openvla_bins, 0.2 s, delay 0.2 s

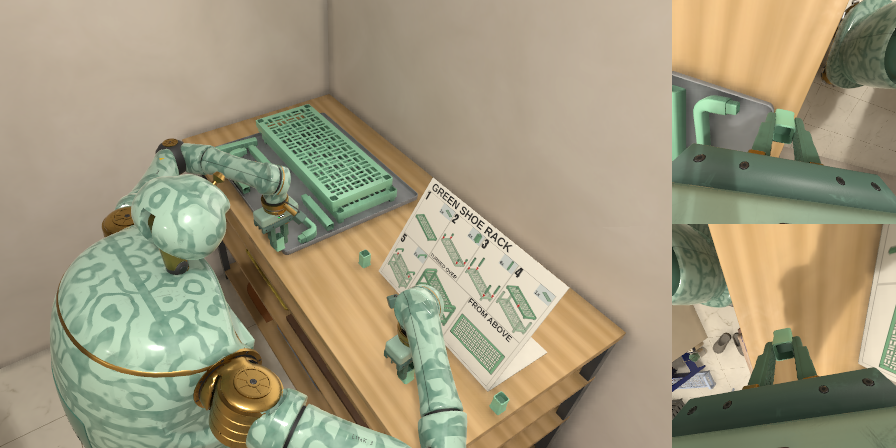R 153 308 1078, 0 74 67, 80 -41 45, 24. L -155 46 1378, 0 73 68, -79 41 -45, 24. Base. Camera 1825, -1 -73 -68

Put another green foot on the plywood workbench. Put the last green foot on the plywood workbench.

128 128 128 128 128 128 0 128 128 128 128 128 128 0 119 101 122
